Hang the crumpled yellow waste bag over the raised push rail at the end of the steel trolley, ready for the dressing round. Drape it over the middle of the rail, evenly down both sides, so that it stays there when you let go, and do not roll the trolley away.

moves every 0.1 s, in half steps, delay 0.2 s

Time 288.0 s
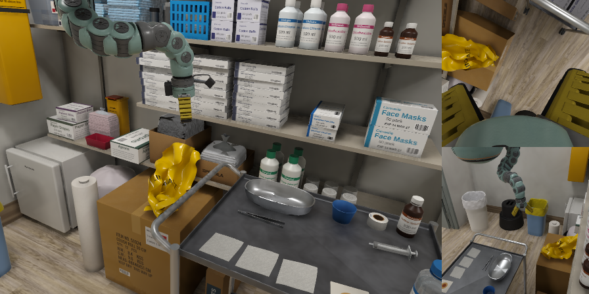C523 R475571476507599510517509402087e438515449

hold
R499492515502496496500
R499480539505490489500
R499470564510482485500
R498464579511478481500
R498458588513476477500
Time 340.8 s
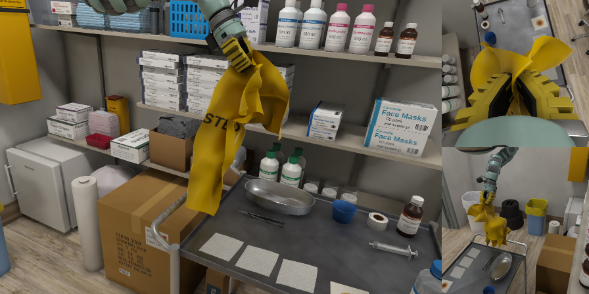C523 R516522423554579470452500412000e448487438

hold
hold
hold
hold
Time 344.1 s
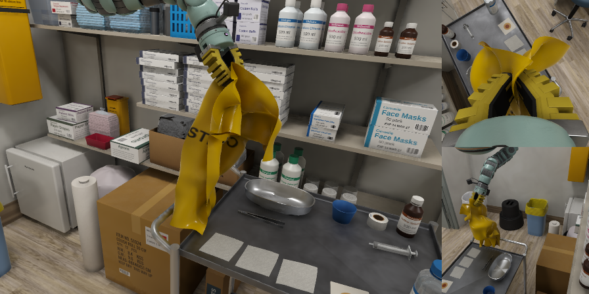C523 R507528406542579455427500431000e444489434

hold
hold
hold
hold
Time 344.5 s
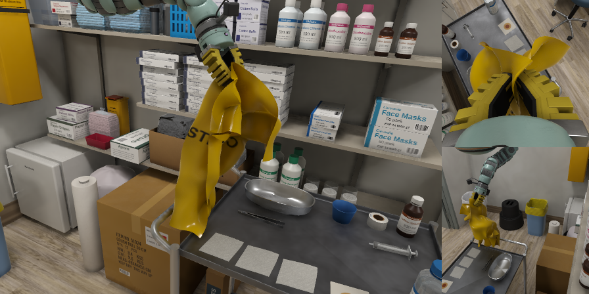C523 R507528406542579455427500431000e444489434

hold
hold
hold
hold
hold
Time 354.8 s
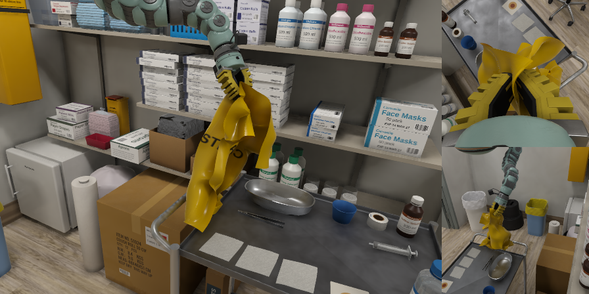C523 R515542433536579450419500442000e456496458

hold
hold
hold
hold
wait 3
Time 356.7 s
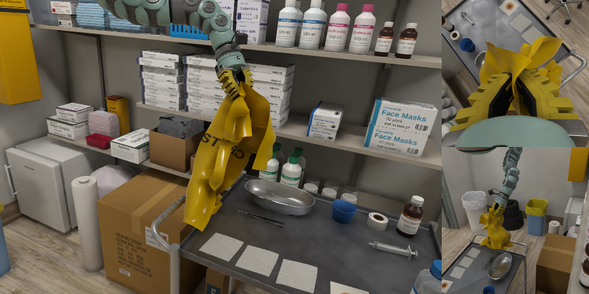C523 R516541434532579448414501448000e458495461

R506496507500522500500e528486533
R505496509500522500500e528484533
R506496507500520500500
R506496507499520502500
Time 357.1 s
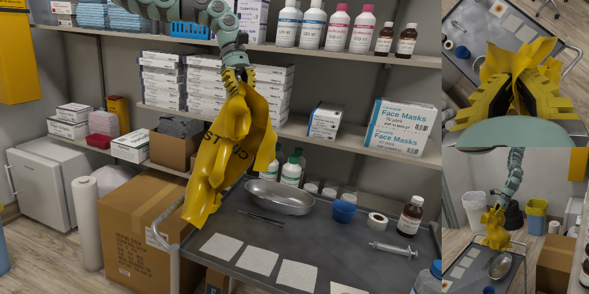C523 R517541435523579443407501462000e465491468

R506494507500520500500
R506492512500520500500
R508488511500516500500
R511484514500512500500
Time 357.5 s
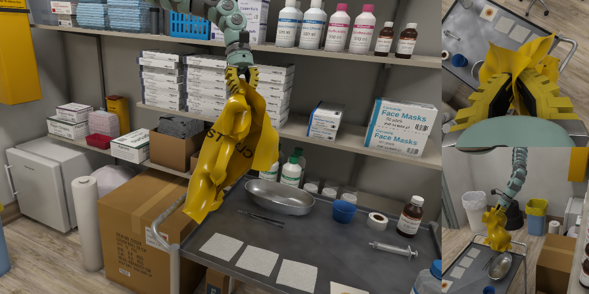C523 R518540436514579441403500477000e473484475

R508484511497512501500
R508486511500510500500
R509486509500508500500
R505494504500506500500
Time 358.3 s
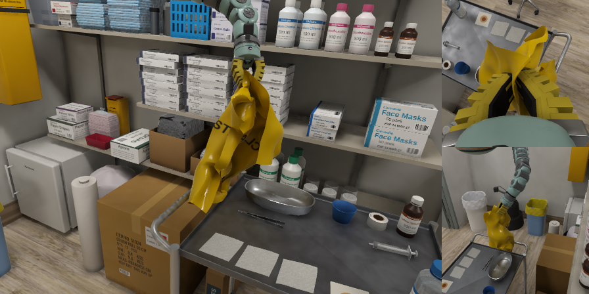C523 R520537440508579439401500487000e479478477

hold
hold
hold
hold
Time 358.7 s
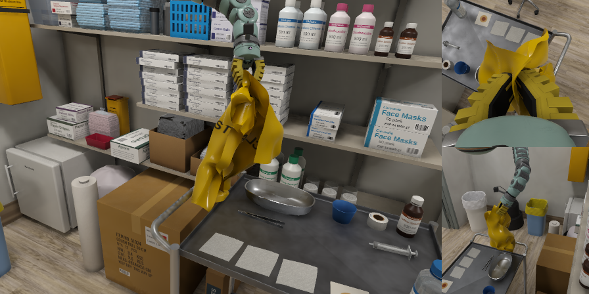C523 R520537440508579439401500487000e479478477

hold
hold
hold
hold
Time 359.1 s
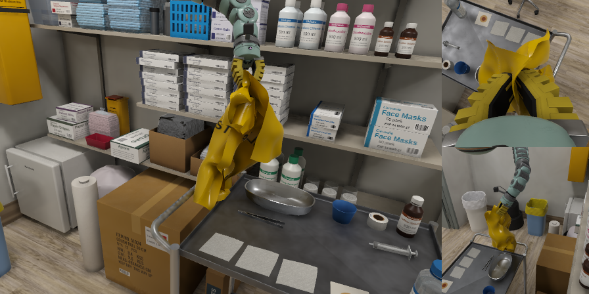C523 R520537440508579439401500487000e479478477

hold
hold
hold
hold
hold
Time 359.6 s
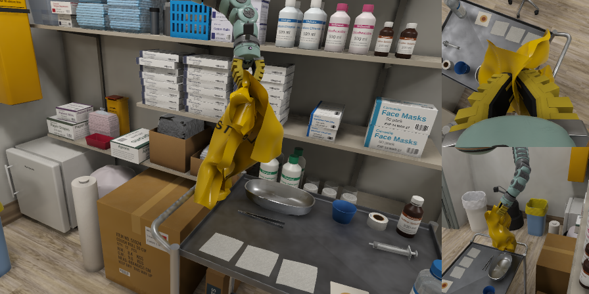C523 R520537440508579439401500487000e479478477

hold
hold
hold
hold
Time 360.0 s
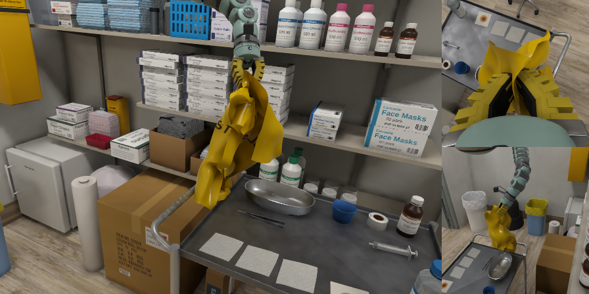C523 R520537440508579439401500487000e479478477

R500502500
R497508501500494500500
R496514503500488500500
R494520504500484500500
R496520505500484500500
R496518503500482500500
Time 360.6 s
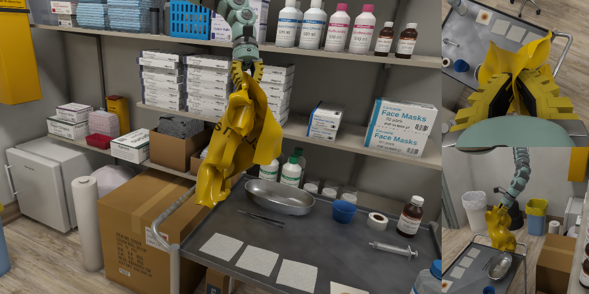C523 R520538440511579440402500482000e476481478

R498514504500480500500
R495514502500480500500e480506506
R495514502500480500500
R498512504500480500500
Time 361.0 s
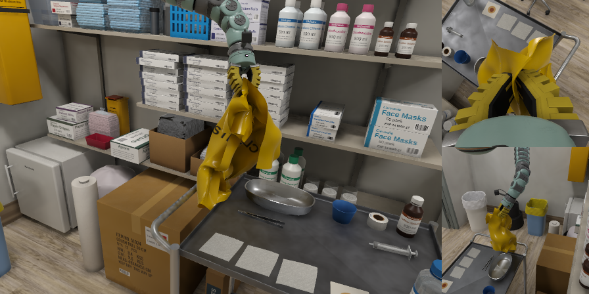C523 R519542440519579441405499469000e472484478

R498514504500480500500
R496514503500482500500
R497510501500484500500
R498506499
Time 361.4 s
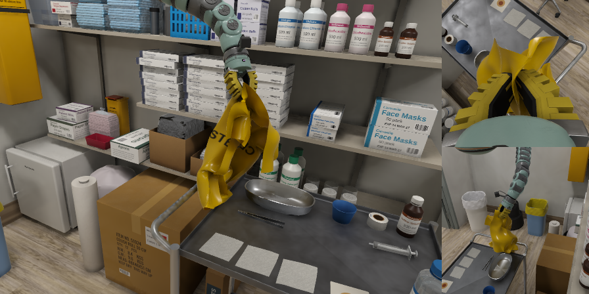C523 R519544441527579445410500456000e470483480

hold
hold
hold
hold
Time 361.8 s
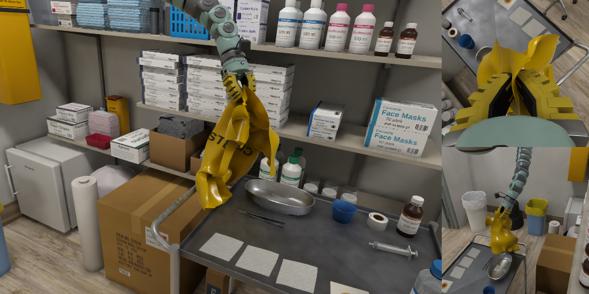C523 R518545441530579446413499451000e469482480

hold
hold
hold
hold
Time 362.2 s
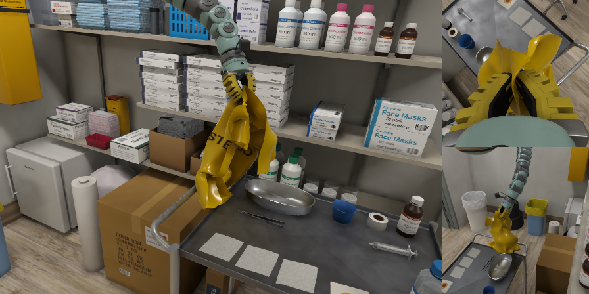C523 R518545441530579446413499451000e469482480

hold
hold
hold
hold
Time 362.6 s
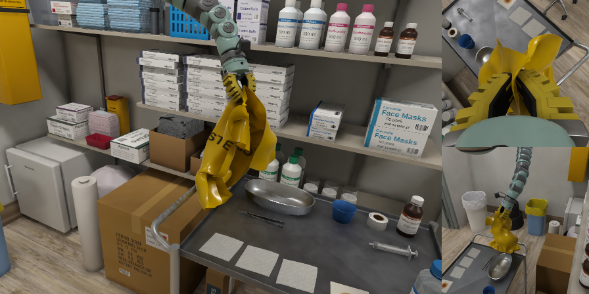C523 R518545441530579446413499451000e469482480

hold
hold
hold
hold
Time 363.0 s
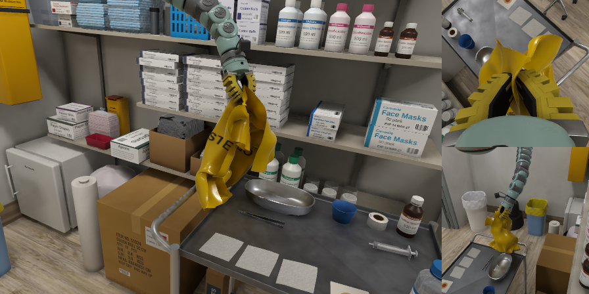C523 R518545441530579446413499451000e469482480

hold
hold
hold
hold
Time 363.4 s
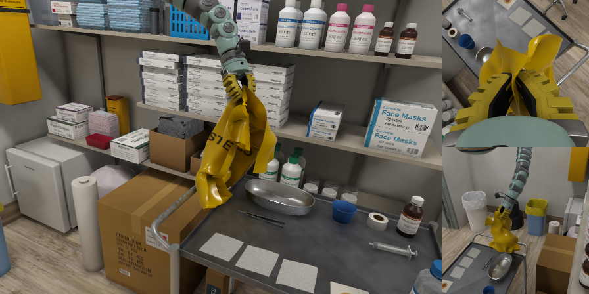C523 R518545441530579446413499451000e469482480

R501490498
R502480496500502500500
R502472496
R503466495501504498500
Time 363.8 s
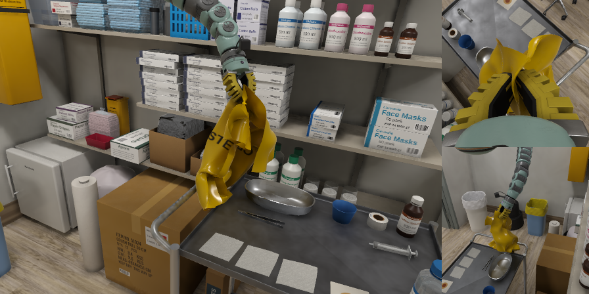C523 R518543440529579446413499451000e470481480

R504464495501504498500
R503464493500504500500
R503466493500504500500
R502466492500506500500
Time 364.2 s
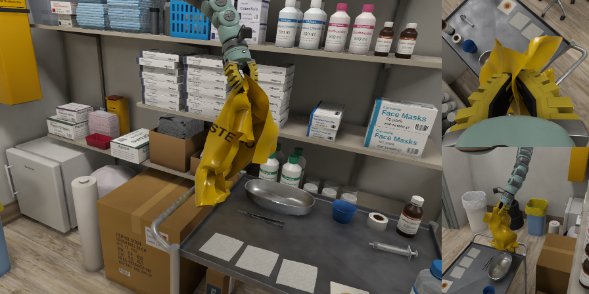C523 R519536439529579446411500454000e470475481

R501466489
R502468487499504502500
R501468483500504500500
R501468483500504500500
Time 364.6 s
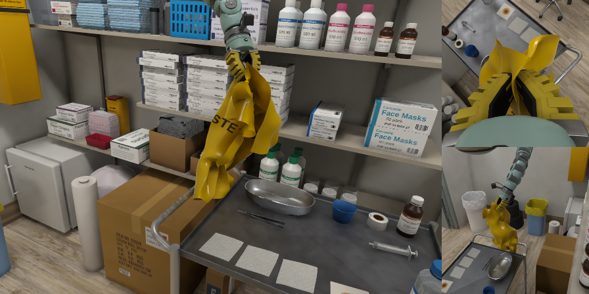C523 R519529437527579445410500456000e471470480

R500470482500504500500
R499472479500504500500
R497474474500506500500e509468486
R498476472
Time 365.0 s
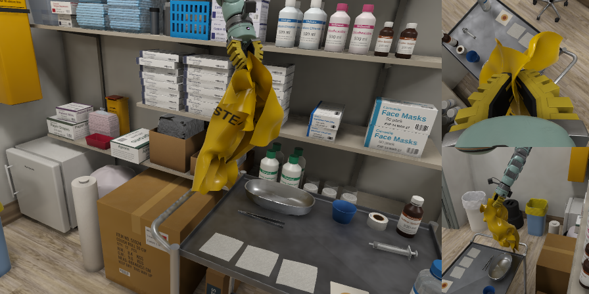C523 R519522433526579444409501459000e471465478

R499478475500504500500
R497480474e518446471
R498484477e521438466
R503484484501498498500e516448466
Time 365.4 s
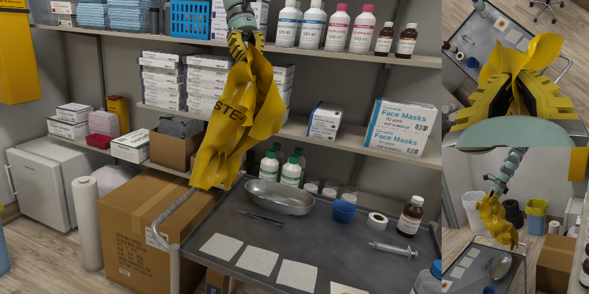C523 R518518427523578442407500463000e473459474

R500488480e507470470
R495494478e506484474
R498496481
R498494481500502500500
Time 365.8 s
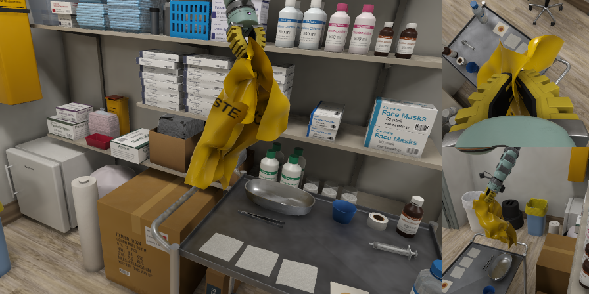C523 R518516424524579443407500462000e475451468

R497496483
R497496483
R496496485
R499496488
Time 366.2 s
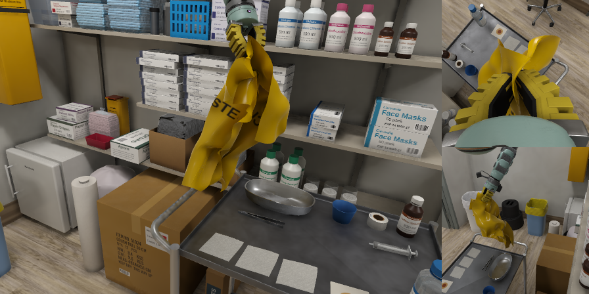C523 R517515420523579443407500463000e475450466

R501500494
hold
R498500499
hold
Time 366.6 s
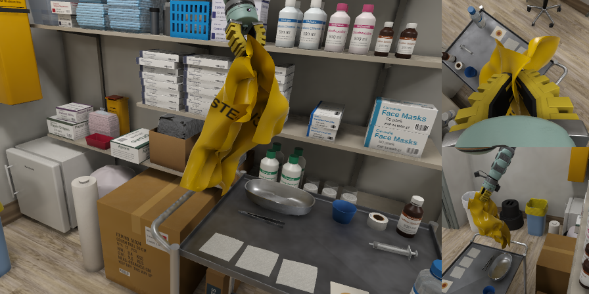C523 R517515418523579443407500463000e475450464

hold
R502500501
hold
hold
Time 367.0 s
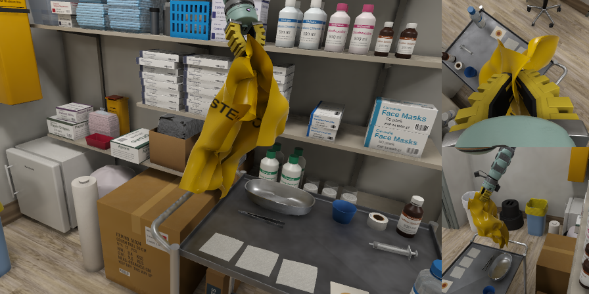C523 R517515418523579443407500463000e475450464

hold
hold
hold
hold
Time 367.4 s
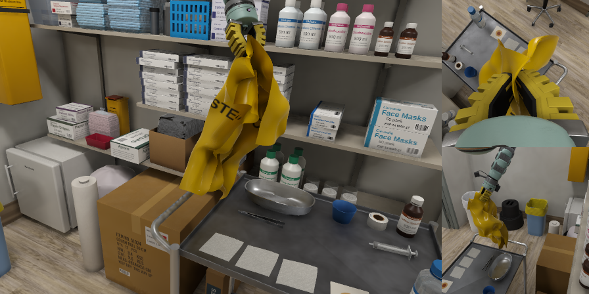C523 R517515418523579443407500463000e475450464

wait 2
Re503494495
R500502500e505492494
Re506492496
Re507492499
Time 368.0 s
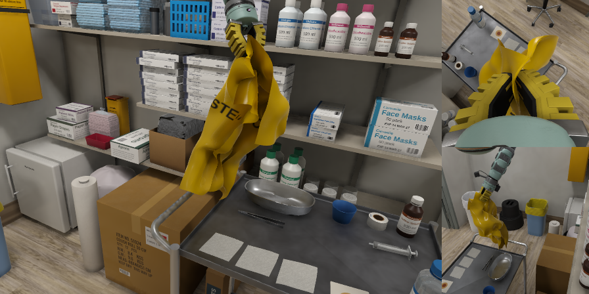C523 R517515418523579443407500463000e476449464

R498500499e505490498
Re505492498
R500498500e504494500
hold
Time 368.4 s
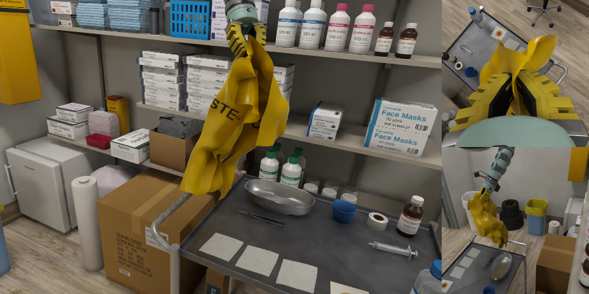C523 R517515418523579443407500463000e477447463

R500500500
hold
hold
hold
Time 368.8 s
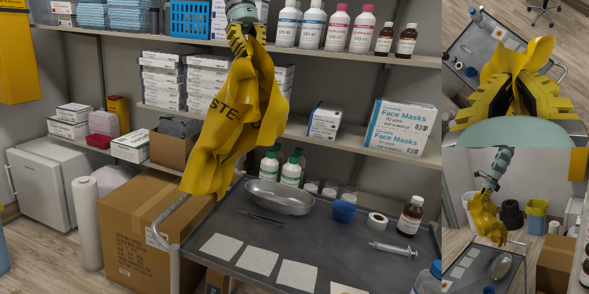C523 R517515418523579443407500463000e477447463

hold
Re497508505
hold
R499502502e495516511
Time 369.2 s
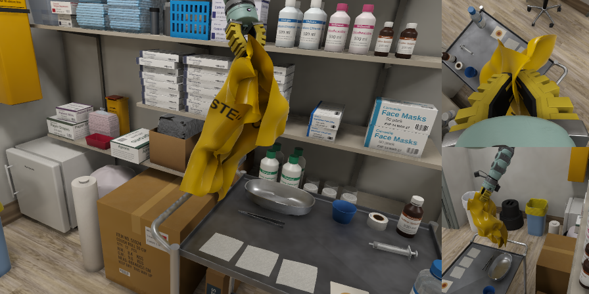C523 R517515418523579443407500463000e477447464

Re494518513
R499500502500500500500e491522514
Re494518508
hold
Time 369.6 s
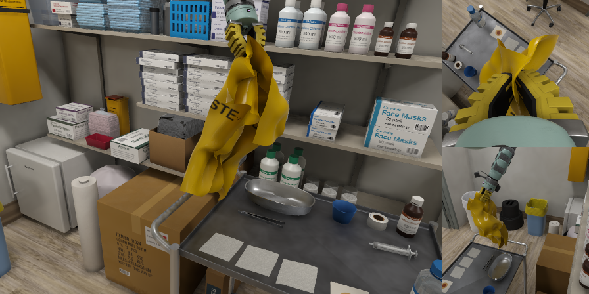C523 R517515418523579443407500463000e476451466

R502500501
Re490524511
hold
R500502500500500500500
